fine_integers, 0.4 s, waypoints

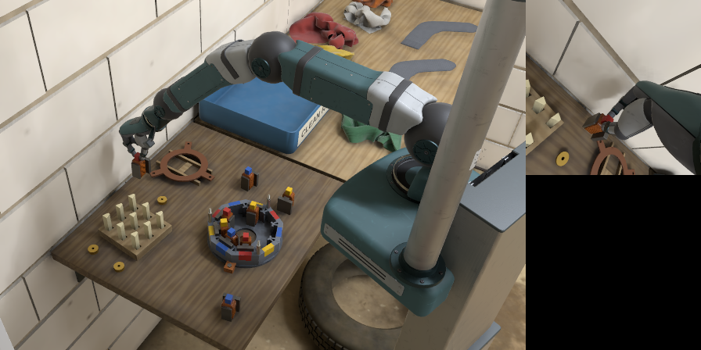R 754 215 157, 3 -6 -100, 93 36 0, 2, tips 15 33 124, 16 57 125, 6 44 64. Base. Camera -327 785 1214, 53 -50 -68, -66 -75 5
75409,21507,15683,17501,25444,-502,247,1520,3324,12416,1593,5703,12525,639,4440,6370,0,0,0

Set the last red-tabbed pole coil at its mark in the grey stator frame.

63693,14185,18192,20110,24542,-366,7,1620,4543,12049,1772,4514,12077,631,4434,6346,4,0,-5
